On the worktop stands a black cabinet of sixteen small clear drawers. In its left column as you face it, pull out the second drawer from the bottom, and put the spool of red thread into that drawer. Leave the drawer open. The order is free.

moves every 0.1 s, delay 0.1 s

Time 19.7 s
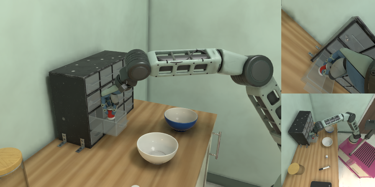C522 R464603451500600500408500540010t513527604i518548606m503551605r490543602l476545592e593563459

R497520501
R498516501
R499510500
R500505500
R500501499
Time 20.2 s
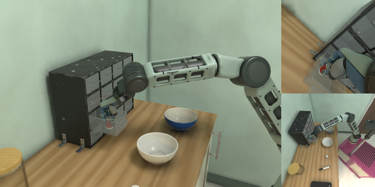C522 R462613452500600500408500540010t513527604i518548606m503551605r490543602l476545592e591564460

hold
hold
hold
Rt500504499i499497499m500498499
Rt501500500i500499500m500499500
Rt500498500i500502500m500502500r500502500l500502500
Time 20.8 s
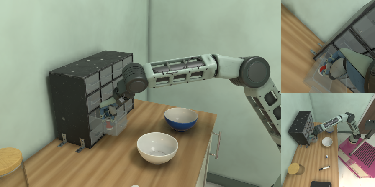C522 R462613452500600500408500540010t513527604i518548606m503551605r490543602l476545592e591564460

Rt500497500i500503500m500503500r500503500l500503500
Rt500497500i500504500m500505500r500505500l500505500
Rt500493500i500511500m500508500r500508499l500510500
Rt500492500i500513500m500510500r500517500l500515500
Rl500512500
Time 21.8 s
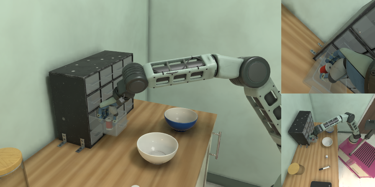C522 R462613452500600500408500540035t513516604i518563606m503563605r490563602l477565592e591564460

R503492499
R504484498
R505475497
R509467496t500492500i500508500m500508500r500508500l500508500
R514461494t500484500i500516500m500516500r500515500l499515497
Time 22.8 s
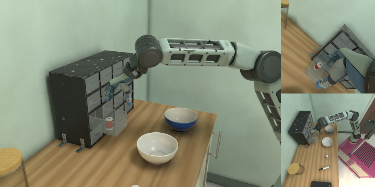C522 R474587447500600500408500540073t513496604i518583605m504583605r489582602l477583588e602557456

R516486493l500499501
R509492496
R504496498l500499500
Rl500501500
hold
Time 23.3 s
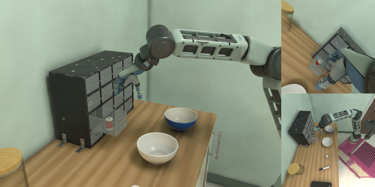C522 R482580444500600500408500540075t513495604i518583605m503583605r489583602l477582589e608554454

hold
hold
hold
hold
hold
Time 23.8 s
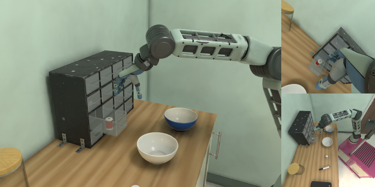C522 R482580444500600500408500540075t513495604i518583605m503583605r489583602l477583588e608554454

hold
hold
hold
hold
hold
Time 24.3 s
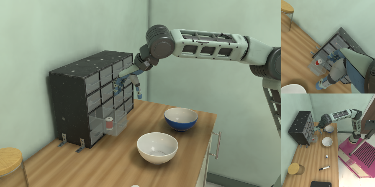C522 R482580444500600500408500540075t513495604i518583605m503583605r489583602l477583588e608554454

done
